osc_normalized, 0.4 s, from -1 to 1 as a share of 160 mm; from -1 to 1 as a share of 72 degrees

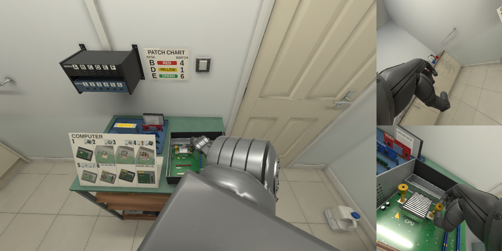R 323 -505 69, 21 11 -97, 46 -89 0, 5, tips 11 27 90, 15 52 92, 6 38 53, -8 36 47, -18 35 42. L 530 300 378, 41 8 -91, -90 15 -40, 28, tips 13 -11 91, 13 -67 92, 5 -36 62, -8 -34 55, -18 -33 50. Base. Head -60 46. Camera 91 -70 772, 35 -61 -72, -87 -50 0

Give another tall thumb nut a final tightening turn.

[0.000, 0.000, 0.000, 0.000, 0.000, 0.000, 0.83, -0.057, -0.147, 0.088, -0.033, 0.150, 0.112, 0.000, 0.000, 0.000, 0.000, 0.000, 0.000, 0.000, 0.000, 0.000, 0.003, -0.001, -0.001, 0.000, 0.000, 0.000, 0.29, 0.000, 0.000, 0.000, 0.000, 0.000, 0.000, 0.000, 0.000, 0.000, 0.000, 0.000, 0.000, 0.000, 0.000, 0.000, 0.000, 0.000, 0.000, 0.000, 0.000]
